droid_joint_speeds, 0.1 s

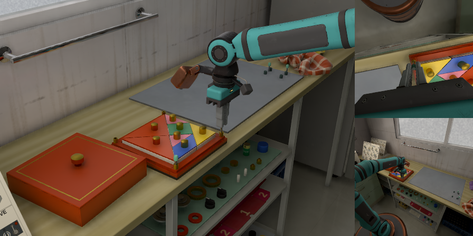R joints -5 -9 117 0 71 7, 549 45 878, 0 0 -100, 3 100 0, 11. Base. Camera -25 1103 1507, 51 -73 -46, -82 -57 1

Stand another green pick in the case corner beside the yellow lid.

[0.00, 0.01, 0.04, 0.00, -0.05, 0.00, 1.00, 0.000, 0.000, 0.00]
